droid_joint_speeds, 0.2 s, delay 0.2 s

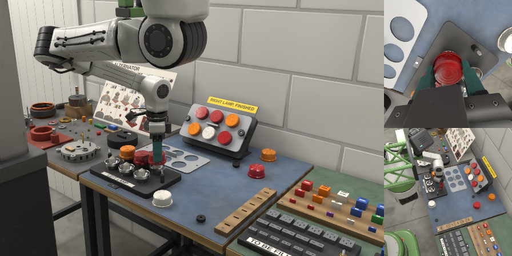R joints -101 84 119 107 -75 -65 34, 573 285 92, 0 0 -100, -70 -71 0, 53. Torso joints 518. Base. Camera -261 -526 613, 73 58 -35, 63 -78 2

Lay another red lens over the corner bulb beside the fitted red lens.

[0.01, -0.05, 0.03, -0.05, 0.04, 0.02, 0.00, 0.47, 0.000, 0.000, 0.000, 0.00]
